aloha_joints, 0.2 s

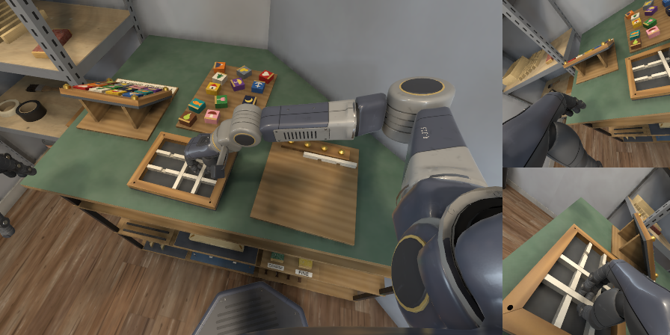R joints 27 78 -105 91 69 -35 11, 480 33 25, 3 6 -100, 49 87 7, 5, tips 14 36 124, 23 56 125, 6 56 125, -10 43 56, -22 41 51. L joints 88 63 -55 126 69 -99 20, 373 341 204, 0 0 -100, -100 0 0, 96, tips 15 12 123, 21 -106 124, 4 -106 125, -13 -107 122, -28 -104 102. Torso joints 582. Base. Head -13 57. Camera 101 -15 581, 53 -13 -84, -23 -97 0
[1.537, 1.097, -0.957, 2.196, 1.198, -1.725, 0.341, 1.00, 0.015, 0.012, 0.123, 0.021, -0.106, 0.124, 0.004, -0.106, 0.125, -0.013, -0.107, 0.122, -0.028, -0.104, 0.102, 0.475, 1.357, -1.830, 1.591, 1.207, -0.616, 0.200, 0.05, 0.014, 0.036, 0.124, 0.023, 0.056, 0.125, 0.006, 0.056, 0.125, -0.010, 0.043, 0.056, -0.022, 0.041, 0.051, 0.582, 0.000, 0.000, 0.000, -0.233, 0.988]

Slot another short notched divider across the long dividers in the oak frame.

[1.537, 1.098, -0.955, 2.197, 1.199, -1.726, 0.342, 1.00, 0.015, 0.012, 0.123, 0.021, -0.106, 0.124, 0.004, -0.106, 0.125, -0.013, -0.107, 0.122, -0.028, -0.104, 0.102, 0.476, 1.358, -1.828, 1.595, 1.205, -0.619, 0.202, 0.04, 0.014, 0.035, 0.124, 0.023, 0.056, 0.125, 0.006, 0.056, 0.125, -0.011, 0.042, 0.056, -0.021, 0.040, 0.052, 0.582, 0.000, 0.000, 0.000, -0.231, 0.987]
